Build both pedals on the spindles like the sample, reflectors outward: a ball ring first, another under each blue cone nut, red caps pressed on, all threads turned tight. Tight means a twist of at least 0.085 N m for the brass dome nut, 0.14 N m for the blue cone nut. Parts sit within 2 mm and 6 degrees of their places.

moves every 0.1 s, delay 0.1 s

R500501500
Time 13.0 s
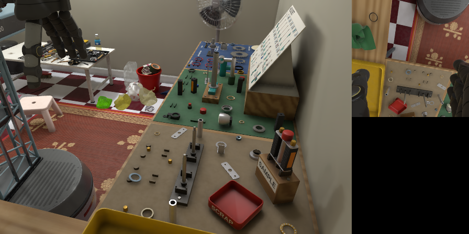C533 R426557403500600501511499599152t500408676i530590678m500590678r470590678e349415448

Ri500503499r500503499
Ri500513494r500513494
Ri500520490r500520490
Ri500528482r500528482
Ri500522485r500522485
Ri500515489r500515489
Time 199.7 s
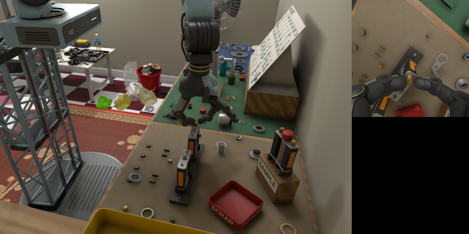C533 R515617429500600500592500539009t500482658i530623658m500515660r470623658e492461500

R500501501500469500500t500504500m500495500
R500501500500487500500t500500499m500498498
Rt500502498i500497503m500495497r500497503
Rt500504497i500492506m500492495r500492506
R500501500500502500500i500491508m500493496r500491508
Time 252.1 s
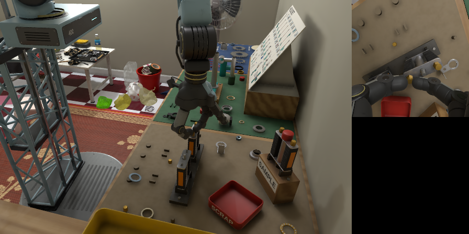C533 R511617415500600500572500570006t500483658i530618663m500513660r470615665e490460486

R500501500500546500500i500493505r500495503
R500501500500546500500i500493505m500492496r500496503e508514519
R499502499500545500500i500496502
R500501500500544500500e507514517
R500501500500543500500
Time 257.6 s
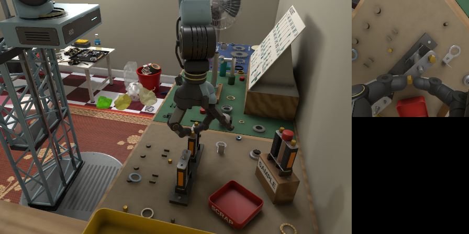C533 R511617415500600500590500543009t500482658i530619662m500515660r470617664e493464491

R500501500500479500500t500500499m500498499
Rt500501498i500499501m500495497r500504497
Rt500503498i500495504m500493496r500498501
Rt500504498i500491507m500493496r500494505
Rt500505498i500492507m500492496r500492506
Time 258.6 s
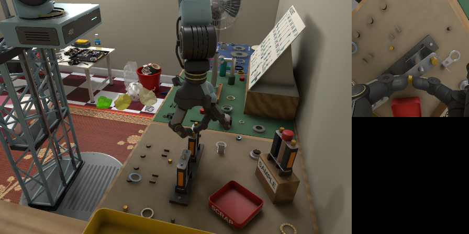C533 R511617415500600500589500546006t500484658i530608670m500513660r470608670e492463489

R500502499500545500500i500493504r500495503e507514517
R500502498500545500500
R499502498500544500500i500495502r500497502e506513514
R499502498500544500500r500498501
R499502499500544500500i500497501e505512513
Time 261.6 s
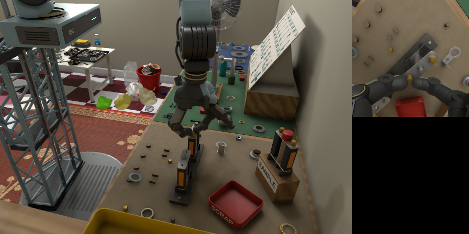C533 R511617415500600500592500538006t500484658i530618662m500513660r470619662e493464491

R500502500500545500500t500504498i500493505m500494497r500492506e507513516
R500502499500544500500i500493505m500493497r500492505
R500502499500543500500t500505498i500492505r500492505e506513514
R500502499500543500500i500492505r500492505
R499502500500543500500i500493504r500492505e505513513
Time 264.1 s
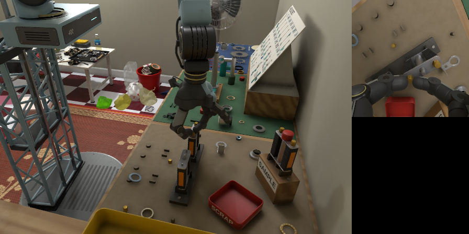C533 R511617415500600500573500568006t500484658i530624657m500513661r470624658e492462489

Rt500502497i500496503m500495496r500495504
Rt500503497i500493506m500494495r500493506
Rt500505497i500493506m500493496r500490508
R499501500500500500500i500492506m500492496r500494505
R500501500500503500500i500492506r500496503
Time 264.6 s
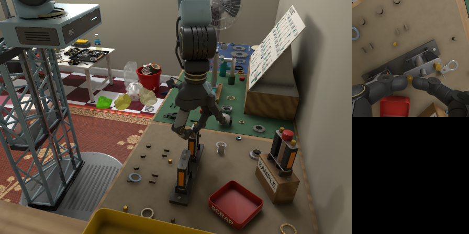C533 R511617415500600500570500571006t500483658i530618662m500513660r470613667e491461487

R500501500500518500500i500492506r500498501e504506510
R500501499500535500500i500492505r500498501
R500501499500544500500i500492505r500498501e508514519
R500501499500545500500i500492505r500495503
R499501499500545500500i500492505r500494503
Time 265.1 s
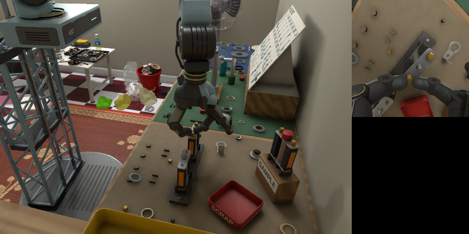C533 R511617415500600500596500528006t500483658i530606671m500513660r470608670e494465492

R499501499500544500500i500492504r500494503e506512514
R499501499500544500500i500495502r500495503
R500501500500543500500i500497501r500494503e506514515
R500501499500543500500i500497501
R500501500500543500500
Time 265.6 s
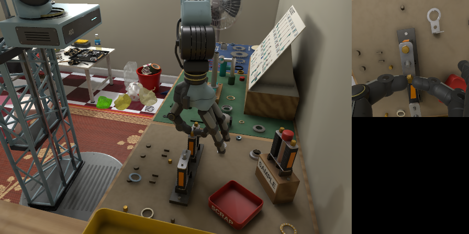C533 R511617415500600500587500450006t500483658i530597675m500513660r470599675e497472500

R499501500500543500500e504511511
R499501500500543500500r500497501
R500501500500543500500e504512510
R499501499500533500500t500503498m500495497r500499500
R500501499500501500500t500501500m500499500r500502499
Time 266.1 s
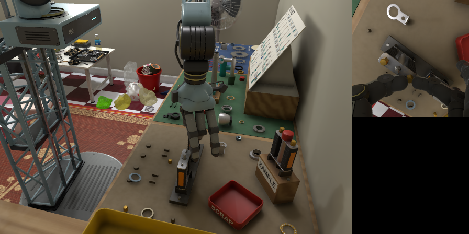C533 R511617414500600500533500405006t500483658i530595676m500513660r470595676e499479505

R499501500500472500500t500499500m500501500e497492494
R500501500500459500500
R500502501500456500500t500498500m500502500e496488491
R500501501500456500500t500498500m500502500
R500501500500457500500m500502500e495488490
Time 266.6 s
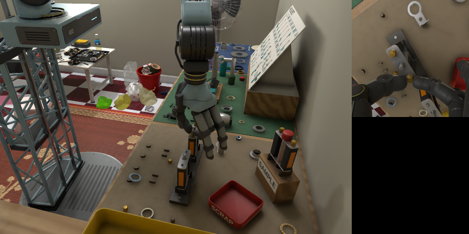C533 R511617414500600500573500432009t500482658i530595676m500514660r470597675e498476503

R500501500500457500500m500502500
R500501501500457500500i500507497m500502500r500506497e495488490
R500500500500456500500
R500501501500456500500i500515492r500514492
R500501500500456500500t500502500i500525483m500498500r500524484e493486487
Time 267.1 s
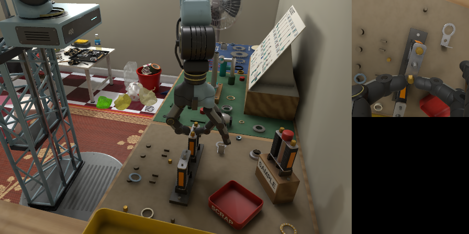C533 R511617415500600500600500505012t500481658i530601673m500517660r470602673e496469497

R500501500500455500500t500505500m500495500
R500501500500455500500m500495500e492487486
R500500500500464500500t500504500m500495500
R499501500500482500500t500500499m500498499
R500501501500505500500t500501499i500499501m500495497r500500499
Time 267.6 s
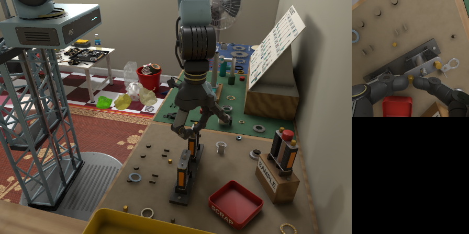C533 R511617415500600500571500571006t500485658i530624657m500514661r470622659e492462489

R500502500500527500500t500501498i500495504r500497502e506508513
R500502499500540500500t500503498i500494505m500495497r500496503
R500502499500545500500i500493505m500494497r500497502e508514517
R500501499500545500500t500504498i500492506r500498501
R500501499500545500500i500492506m500493497r500499501e506513516
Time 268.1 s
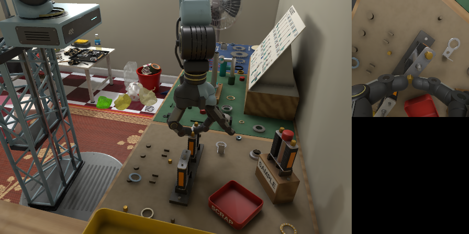C533 R511617415500600500598500521005t500484658i530617663m500513660r470612667e494466494

R500501499500544500500t500505498i500492505m500492497r500499500
R500501499500543500500i500492505r500499500e505512514
R500502499500543500500i500492505
R499502499500543500500t500505497i500492505m500493496r500493504e505512512
R499502499500544500500i500492505r500492505
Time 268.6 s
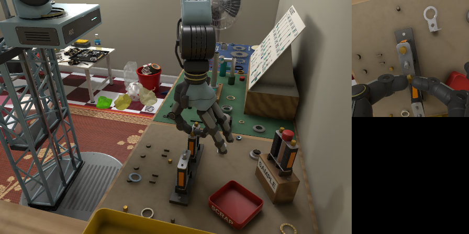C533 R511617415500600500587500450005t500484658i530606670m500512660r470609669e497473501

R499502499500544500500i500493504r500492505e504512511
R499502499500543500500
R499501499500542500500i500498501e503511509
R500501500500518500500t500502499i500501500m500497499r500500499
R500501500500484500500t500499500i500502499m500501500r500502499
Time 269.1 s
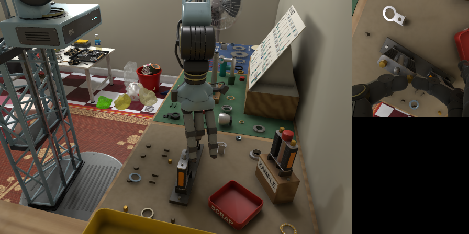C533 R511617414500600500521500402005t500484658i530598675m500512660r470601674e500479506

R499502500500462500500e497490492
R500502500500456500500m500501500
R500502501500456500500t500498500m500502500e496489491
R500501500500457500500t500497500m500502500
R500501500500457500500m500503500e495488490
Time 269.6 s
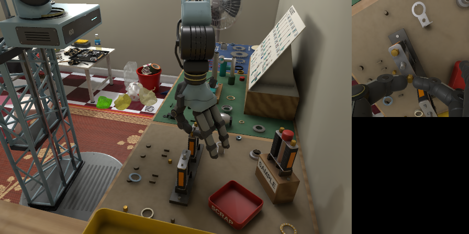C533 R511618414500600500578500437009t500482658i530600675m500514660r470602673e498475502

R500500500500457500500t500499500
R500501501500456500500i500509494r500508495e495487489
R500500500500456500500i500515491r500513492
R500501501500456500500t500501500i500521486m500499500r500518487e494487488
R500501500500455500500t500505500i500518487m500496500r500516487
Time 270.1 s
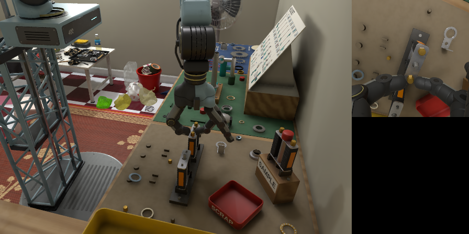C533 R511618415500600500600500505013t500481658i530607670m500517660r470608670e496469496

R500501500500455500500m500495500
R500500500500457500500t500505500m500495500e492487487
R499501500500472500500t500499500m500499500
Rt500500499i500501499m500496498r500500501
R500502501500499500500t500502498i500498501m500494496r500495504
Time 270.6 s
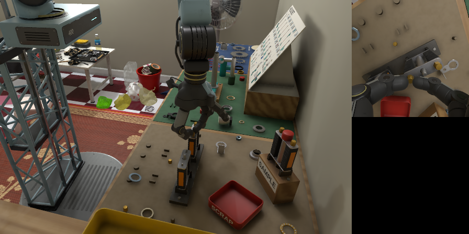C533 R511617415500600500570500572006t500484658i530622659m500514661r470624657e492463489

Ri500496503m500495497r500493506
R500501500500502500500t500503498i500496503m500494497r500492506
R500501500500517500500t500504498i500497502r500492506
R500501500500534500500i500498501m500493497r500492506e506509514
R500502500500543500500t500505498i500498501m500492496r500492505
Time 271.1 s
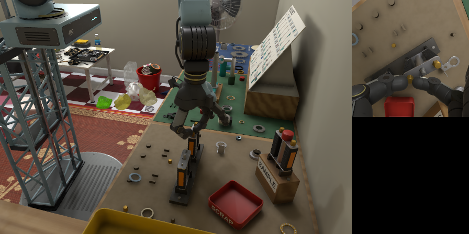C533 R511617415500600500581500559006t500484658i530611668m500513660r470615665e492463490

R500502499500545500500i500499500r500492505e508515517
R500502499500545500500i500501499r500492505
R500502499500544500500t500505497i500503498r500492505
R500502499500544500500r500492505e505512513
R500502499500544500500i500504497r500491504
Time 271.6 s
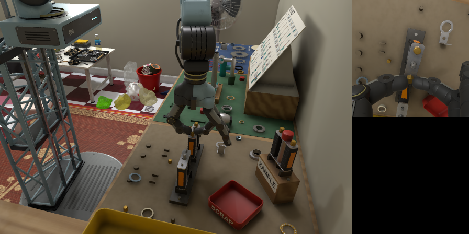C533 R511617415500600500599500490006t500484658i530604673m500513660r470604672e496470498

R500501499500543500500e505513513
R499501499500543500500
R499501499500543500500
R499501499500543500500e504511510
R499501499500543500500
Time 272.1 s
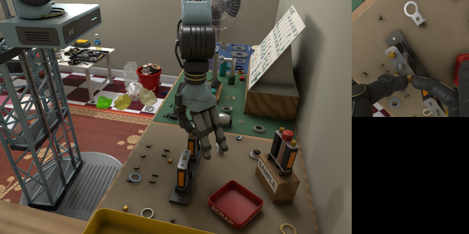C533 R511617415500600500555500417006t500484658i530602674m500513660r470595676e499476503

R499502499500535500500t500504498i500504497m500494497
R500502499500505500500t500501499i500502499m500498499e500501501
R499502500500474500500t500499500i500501500m500501500e498495497
R499502500500459500500
R500501500500456500500t500498500m500502500e496487491
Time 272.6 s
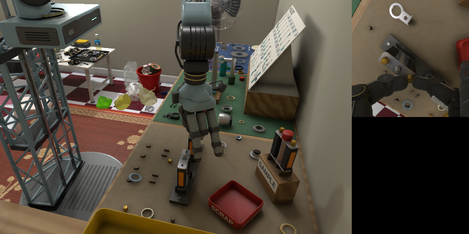C533 R511617414500600500538500408006t500484658i530602674m500513660r470596675e499479506

R501501500500456500500m500502500
R501501501500457500500t500498500i500504497m500503500r500505498e495487491
R500501501500457500500i500505497r500506497
R499501500500457500500i500513491r500517491e495488491
R500500500500456500500i500514490r500520488
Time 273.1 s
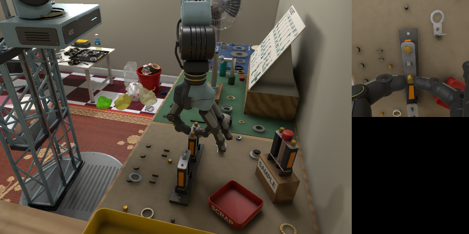C533 R511618415500600500596500471012t500481658i530606671m500517660r470600673e497472500

R500501501500455500500i500514489r500518488e494487489
R500501501500455500500t500502500i500512490m500498500r500514489
R500501500500456500500t500505500m500495500
R500501500500456500500m500495500e493486487
R500501500500463500500t500504500m500495500
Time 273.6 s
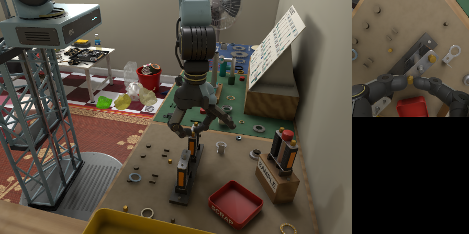C533 R511618415500600500590500543009t500483658i530623658m500515660r470623658e494465492

R499501501500480500500t500500499m500498499
R500501500500502500500t500501498i500497502m500496497r500497503
R500502500500524500500t500503497i500493506m500494496r500493506e505508512
R500502500500539500500i500493506m500493496
R500501499500545500500t500505498i500492506m500492496r500492506
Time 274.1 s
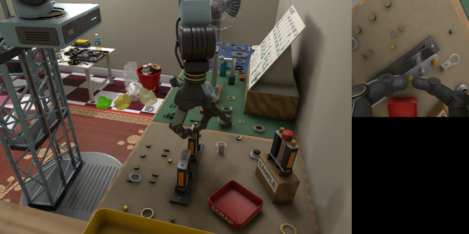C533 R511618415500600500580500560006t500484658i530622659m500513660r470622659e493464491

R500501499500546500500i500492506r500492506e507514517
R500501499500545500500i500492506r500492506
R500502499500544500500i500492505r500492505e506514515
R500502498500544500500i500492505r500492505
R500501499500543500500i500492505r500492505
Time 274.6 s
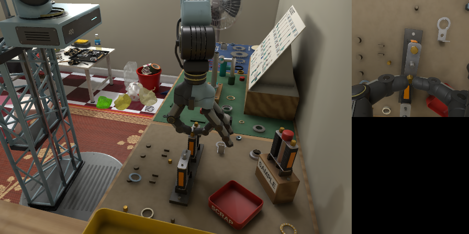C533 R511617415500600500596500474005t500484658i530608669m500513660r470609669e497471499

R500501499500543500500i500492505r500492505e504511511
R499502499500543500500i500492504r500493504
R499502499500543500500e504512511
R499502499500543500500
R499501499500543500500i500497501m500493497r500498501e504512510
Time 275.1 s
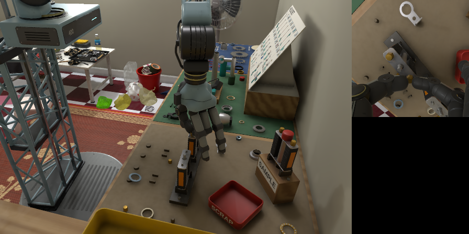C533 R511617415500600500549500413005t500484658i530597675m500513660r470599675e499477504

R499501499500521500500t500502499i500499500m500497499r500499500
R500502499500487500500t500500499i500501500m500501500r500501500
R499502500500464500500t500499500e496489493
R500501500500457500500t500499500
R501501501500456500500t500499500m500502500e496488492
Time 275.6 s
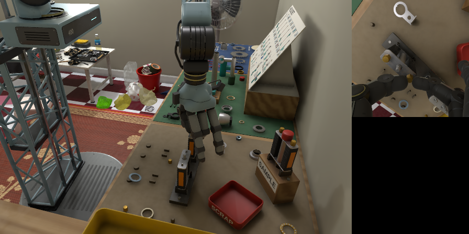C533 R511618414500600500553500415007t500483658i530598675m500513660r470600675e499479505

R500501500500456500500t500498500m500502500
R500501500500457500500t500497500m500502500e496488491
R500501500500457500500t500498500i500505497m500502500r500504497
R500501501500457500500i500515491r500514491e495488490
R500501500500457500500i500516490r500517489
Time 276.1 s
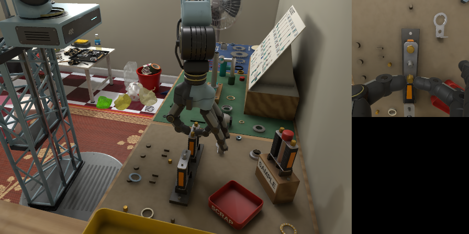C533 R511618415500600500598500479011t500481658i530600674m500516660r470601674e497472500

R500501501500457500500i500516489r500518487e494487489
R500501500500457500500t500504500i500515488m500497500r500514489
R500501501500456500500t500505500m500495500r500508493e493487488
R500501500500456500500t500505500i500507494
R500500500499468500500t500499500m500499500
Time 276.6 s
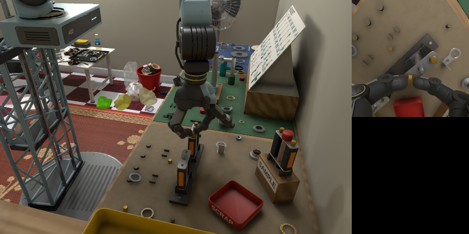C533 R511618415500600500583500556007t500484658i530623658m500514660r470622659e494466493

R500501500500486500500t500501499i500500501m500498498r500501499
Rt500502498i500497503m500495497r500498502
Ri500493506r500496504
Rt500503498i500493506m500494497r500495504
R499501500500507500500i500492506r500494505
